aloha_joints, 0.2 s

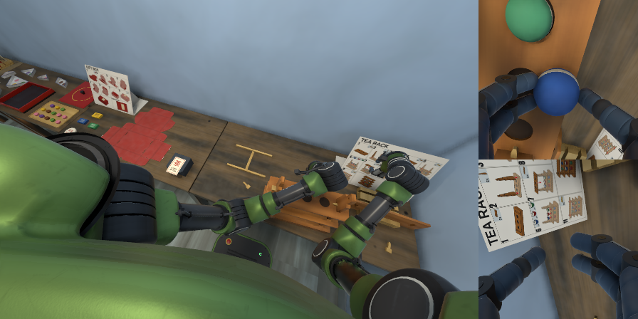R joints 26 11 109 16 -55 161, 626 -449 1089, 45 -14 -88, -88 13 -46, 24, tips 0 -21 146, 12 20 147, -12 20 147. L joints -52 24 92 -33 -93 -125, 460 -179 1030, -2 -3 -100, 98 18 -3, 37, tips 0 27 145, 12 -27 147, -12 -27 146. Torso joints 730. Base. Camera 98 20 1720, 48 17 -86, 33 -94 0
[-0.912, 0.413, 1.599, -0.576, -1.631, -2.184, 0.29, 0.000, 0.027, 0.145, 0.012, -0.027, 0.147, -0.012, -0.027, 0.146, 0.455, 0.199, 1.910, 0.284, -0.955, 2.812, 0.19, 0.000, -0.021, 0.146, 0.012, 0.020, 0.147, -0.012, 0.020, 0.147, 0.730, 0.000, 0.000, 0.000]

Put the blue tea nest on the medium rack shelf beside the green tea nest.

[-0.996, 0.390, 1.609, -0.574, -1.612, -2.220, 0.17, 0.000, 0.019, 0.143, 0.012, -0.019, 0.145, -0.012, -0.020, 0.144, 0.454, 0.199, 1.909, 0.283, -0.954, 2.812, 0.19, 0.000, -0.021, 0.145, 0.012, 0.020, 0.146, -0.012, 0.020, 0.146, 0.730, 0.000, 0.000, 0.000]
